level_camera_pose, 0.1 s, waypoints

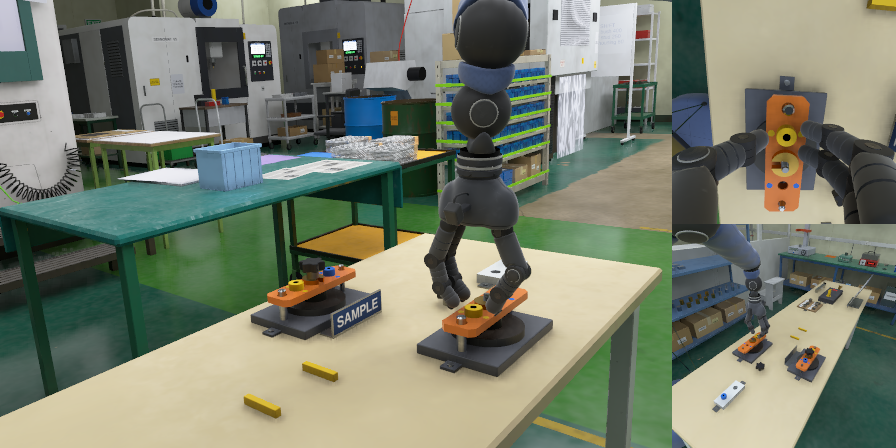R 181 327 828, -2 100 5, -76 -5 65, 35, tips 0 -29 176, 15 28 178, -15 28 178. Base. Camera 417, -1 25 97, 100 6 0
R545582457498600505424495565035t500500500i500500500m500500500 B500500500

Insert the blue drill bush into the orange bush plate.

R546579458m500501500
